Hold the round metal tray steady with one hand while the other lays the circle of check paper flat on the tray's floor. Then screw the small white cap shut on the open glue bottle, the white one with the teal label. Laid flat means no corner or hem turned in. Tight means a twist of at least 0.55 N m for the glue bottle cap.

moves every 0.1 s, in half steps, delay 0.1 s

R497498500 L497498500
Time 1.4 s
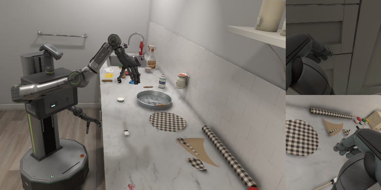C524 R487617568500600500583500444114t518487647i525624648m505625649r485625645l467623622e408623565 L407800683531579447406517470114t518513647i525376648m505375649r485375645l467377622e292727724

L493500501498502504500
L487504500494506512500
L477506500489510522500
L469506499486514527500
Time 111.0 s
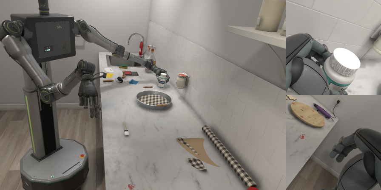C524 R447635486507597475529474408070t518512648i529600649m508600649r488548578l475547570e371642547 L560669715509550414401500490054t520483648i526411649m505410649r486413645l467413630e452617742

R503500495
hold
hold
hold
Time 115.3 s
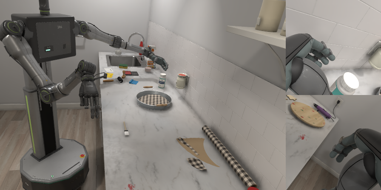C524 R448636486507597475529474408070t518512648i529600649m508600649r488548578l475547570e371642546 L554645735509550414401499490090t518499648i525391649m505390649r485390645l467389628e442601763

hold
hold
hold
hold
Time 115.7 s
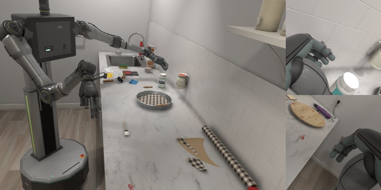C524 R448636486507597475529474408070t518512648i529600649m508600649r488548578l475547570e371642546 L554645735509550414401499490090t518499648i525391649m505390649r485390645l467389628e442600763

hold
hold
hold
hold
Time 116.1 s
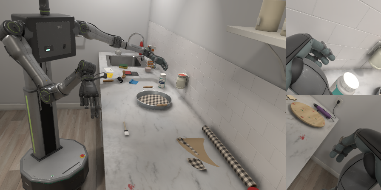C524 R448636486507597475529474408070t518512648i529600649m508600649r488548578l475547570e371642546 L554645735509550414401499490090t518499648i525391649m505390649r485390645l467389628e442600763

done
